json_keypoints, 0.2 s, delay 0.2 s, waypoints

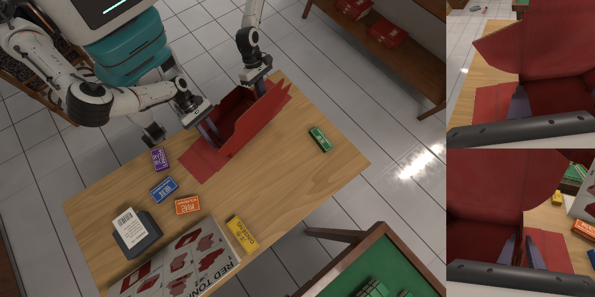R 518 -3 822, 75 0 -67, 0 -100 0, 27. L 542 248 855, 55 -7 -83, 0 -100 8, 0. Base. Camera 754 -191 1600, -24 23 -94, 70 71 -1
{"right": {"points": [428.5, -2.6, 902.0, 517.9, 20.8, 821.9, 518.0, -26.2, 822.0]}, "left": {"points": [475.5, 255.7, 954.7, 541.6, 237.8, 855.6, 541.5, 257.8, 854.0]}, "base": [0.0, 0.0, 0.000]}

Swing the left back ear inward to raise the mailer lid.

{"right": {"points": [429.9, -2.7, 901.2, 519.4, 17.8, 821.2, 519.4, -23.2, 821.2]}, "left": {"points": [476.6, 257.8, 948.1, 541.5, 239.6, 848.3, 541.4, 259.5, 846.6]}}
